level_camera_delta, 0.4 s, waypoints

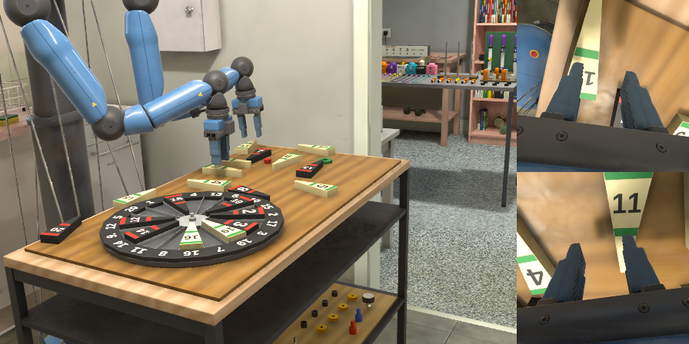R -135 501 1817, 0 100 -1, 42 1 91, 42. L -46 499 2109, 9 100 1, 94 -8 -35, 42. Base. Camera 569, -1 29 96, 100 5 0

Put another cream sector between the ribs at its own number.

R506512529501516500500 L487515518500505505500 B500500500
